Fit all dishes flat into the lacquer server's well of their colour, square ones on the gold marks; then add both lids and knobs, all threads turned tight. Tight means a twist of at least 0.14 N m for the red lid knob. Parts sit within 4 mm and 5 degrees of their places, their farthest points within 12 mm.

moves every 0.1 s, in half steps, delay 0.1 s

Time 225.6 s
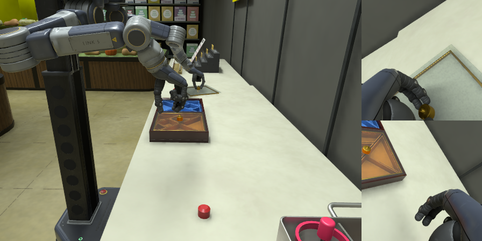C521 R489561435493600495583509555036t515521624i524572625m506572625r490540566l478539560e396517413 L526604673505600502407505464019t515469625i524436626m506435625r490459566l478461560e490520598

Lt502478492i499510497m500509496
Lr500500497l501499497
Li498511497m499510496r500500497l501499497
hold
Lr500500497l500500498
hold
Lr500499497l500500498
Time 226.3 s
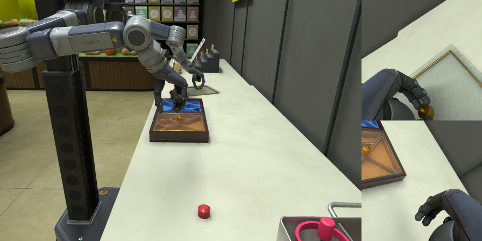C521 R489561435493600495583509555036t515521624i524572625m506572625r490540566l478539560e396517413 L526604673505600502407505464016t515467624i523436625m506436625r490459560l479460554e490520598

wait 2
L498496500r499499498l500499498
L498478500
L500454498
L496428486500506500500e513460480
L490414469500516500500e514452472
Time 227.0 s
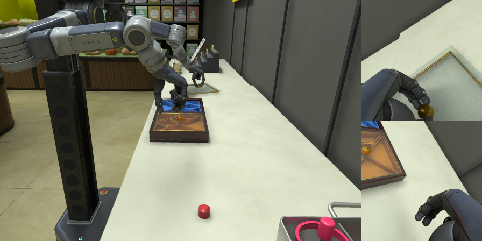C521 R489561435493600495583509555036t515521624i524572625m506572625r490540566l478539560e396517413 L526599673505600502407505464016t515467624i523436625m506436625r490458556l478459551e491518596

L481422436500534500500e511462460
L473438405498550500500e507472449
L468460387498558500500e502484445
L467480381500562500500e498494444
L469492379500564500500e494504442
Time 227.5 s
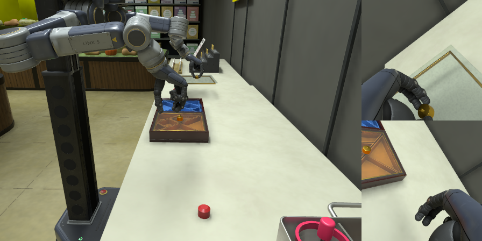C521 R489561435493600495583509555036t515521624i524572625m506572625r490540566l478539560e396517413 L521581653505600500400505499016t515467624i523436626m505436625r490458556l478459551e493509584

L467498377498564502500e490512441
L465500380498564502500e485516437
L467500379498566500500e481516434
L467500377498566500500e474518429
L467500377498564500500e467516422
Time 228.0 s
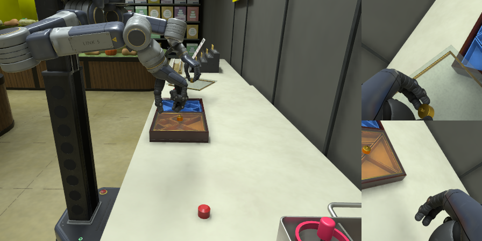C521 R489561435493600495583509555036t515521624i524572625m506572625r490540566l478539560e396517413 L512580619505600498418505556016t515467624i523436625m505436625r490458556l478459551e490512566

L467500379498564500500e465500424
L465502380498564502500e463482424
L467502379498564502500e455486423
L467504381498562500500e443500421
L471514393500556500500e440508432
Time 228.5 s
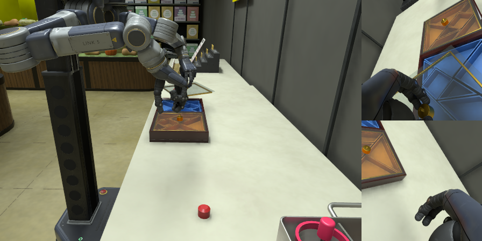C521 R489561435493600495583509555036t515521624i524572625m506572625r490540566l478539560e396517413 L503580585502600495465505594016t515467624i523436626m505436625r490458556l478459551e479511544

L474524413500548500500e449512451
L484532446498530500500
L493534477498514500500
L497520494
L498506500
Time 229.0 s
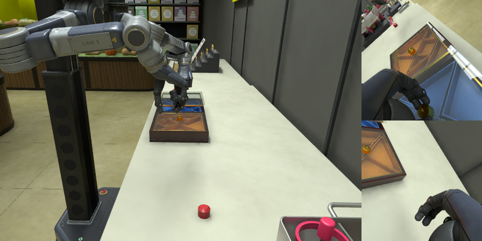C521 R489561435493600495583509555036t515521624i524572625m506572625r490540566l478539560e396517413 L498587564500600495501505600016t515467624i523436625m505436625r490458556l478459551e467515533

hold
hold
L496504503498500500500
L494512503
L496516503498500502500
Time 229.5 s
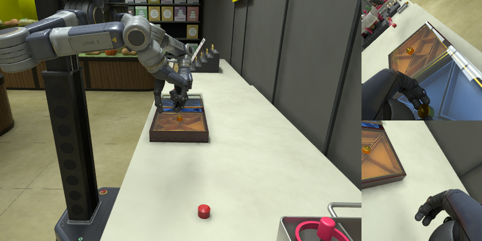C521 R489561435493600495583509555036t515521624i524572625m506572625r490540566l478539560e396517413 L497589564500600494501506600016t515467624i523436625m505436625r490458556l478459551e467516533

L498516502
L496514503
L496510503t501481493i499511496m500509497r500499499l500499500
L498508502
L498506502
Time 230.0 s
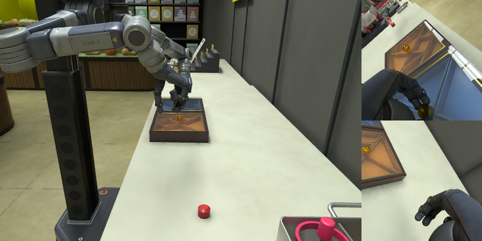C521 R489561435493600495583509555036t515521624i524572625m506572625r490540566l478539560e396517413 L497593564498600494501506600016t515467624i523437625m506436625r490458556l478459551e467518534

L498502502
L498502502
hold
hold
L498498502
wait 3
L498500502t501488496i499506498m500506498
Lt500498500i500501500m500501500
Lt500501500i500499500m500499500
Lt500502500i500498500m500497500
